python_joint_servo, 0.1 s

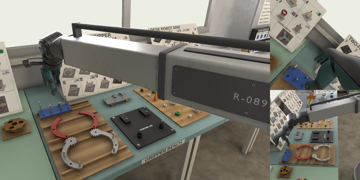R joints -23 85 294 -15 -51 25, 868 325 115, 0 -1 -100, 100 6 -1, 71, tips 15 5 122, 21 91 122, 4 91 123, -12 91 120, -28 92 103. Torso joints 637. Base. Camera 83 401 510, 75 -45 -48, -49 -87 5
arm.servo_j([-0.404, 1.488, 0.294, -0.268, -0.895, 0.443])
arm.gripper.move(0.071)
arm.move_thumb(0.015, 0.005, 0.122)
arm.move_index(0.021, 0.091, 0.122)
arm.move_middle(0.004, 0.091, 0.123)
arm.move_ring(-0.012, 0.091, 0.120)
arm.move_little(-0.028, 0.092, 0.103)
torso.move(0.637)
base.move(0.000, 0.000, 0.000)

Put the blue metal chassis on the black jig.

arm.servo_j([-0.405, 1.449, 0.292, -0.270, -0.850, 0.448])
arm.gripper.move(0.072)
arm.move_thumb(0.015, 0.004, 0.122)
arm.move_index(0.021, 0.091, 0.123)
arm.move_ring(-0.012, 0.092, 0.120)
